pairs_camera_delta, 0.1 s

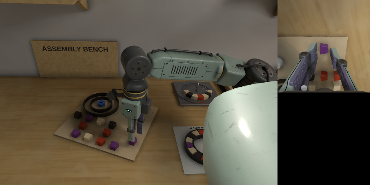R -16 127 665, -3 82 56, -36 52 -78, 29. Base. Camera 543, 3 -82 -57

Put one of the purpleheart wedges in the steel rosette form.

position x=-2 y=+1 z=+1 rotation rx=+0.2 ry=-0.2 rz=-0.1 | base forward=+0 left=+0 turn_left=+0.0
